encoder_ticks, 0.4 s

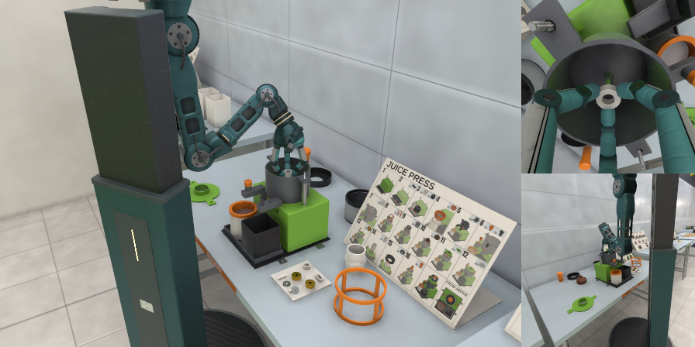R joints 39 -2 132 -30 -100 -143, 271 -227 226, 0 0 -100, 0 100 0, 24, tips 0 -20 152, 18 10 152, -18 10 152. Torso joints 745. Base. Camera -831 -754 860, 77 44 -46, 48 -88 -2
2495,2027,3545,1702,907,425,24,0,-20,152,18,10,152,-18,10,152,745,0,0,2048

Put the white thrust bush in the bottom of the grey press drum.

2496,2015,3531,1704,930,439,9,0,-10,148,7,2,147,-6,3,146,745,0,0,2048
